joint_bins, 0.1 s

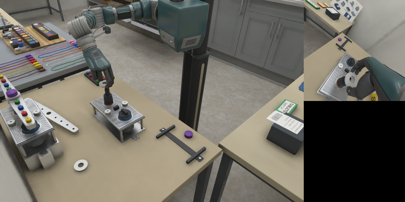R joints 87 12 -78 83 105 -70 -34, 484 171 977, 0 0 -100, -23 97 0, 41, tips 15 15 124, 24 71 125, 6 72 125, -10 41 59, -21 41 53. Torso joints 631. Base. Camera 666 937 1458, -36 -71 -60, -89 46 -1

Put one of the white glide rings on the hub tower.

127 128 127 128 127 129 128 70 128 128 128 128 128 128 128 128 128 128 128 128 128 128 128 128 128 128 128
